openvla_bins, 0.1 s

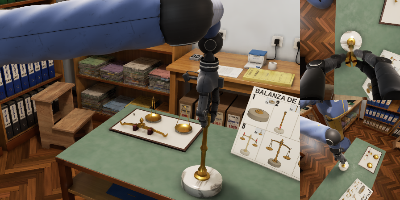R 190 64 1167, 1 92 39, 44 -36 83, 18, tips 0 -21 176, 15 19 177, -15 19 177. Base. Camera 1670, 0 -91 -41

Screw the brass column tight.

128 128 128 129 153 138 5 128 128 128 128 128 128 128 128 128 128 128 128
